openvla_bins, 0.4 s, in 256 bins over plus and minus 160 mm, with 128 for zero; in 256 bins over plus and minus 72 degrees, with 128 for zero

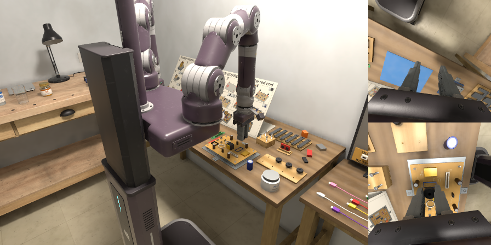R 264 62 1088, 5 88 46, -71 36 -61, 24. L -156 -129 1366, 5 88 47, -81 -24 53, 40. Base. Camera 678, -5 -88 -47

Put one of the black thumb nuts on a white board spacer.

60 118 152 126 82 103 0 128 128 128 128 128 128 110 128 128 128
